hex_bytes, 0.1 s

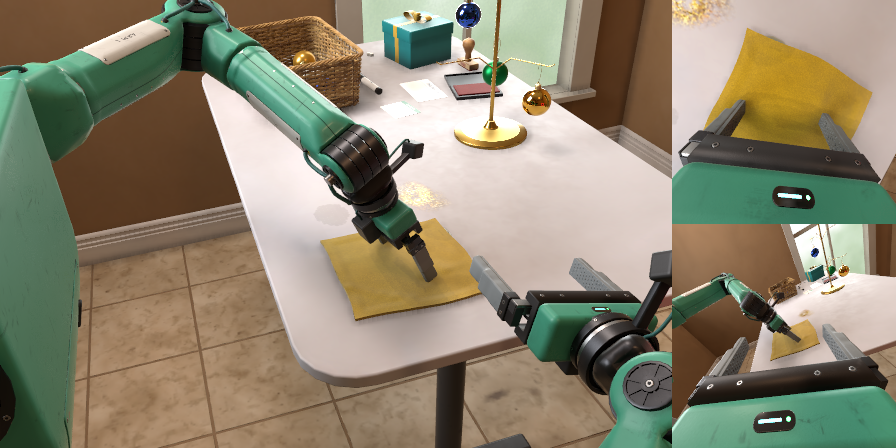R 176 427 542, -26 7 96, 94 26 23, 110. L 68 605 828, 34 92 20, 50 0 -86, 110. Camera 1373, -4 55 83, 100 7 0

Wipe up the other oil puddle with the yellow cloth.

80080080180080080000089D81D8447F98297FD000
